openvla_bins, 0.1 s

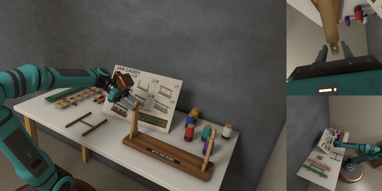R -42 48 1096, 77 60 -22, 50 -34 80, 44. Camera 735, 10 -89 -44

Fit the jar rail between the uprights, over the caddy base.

123 122 129 128 128 128 103
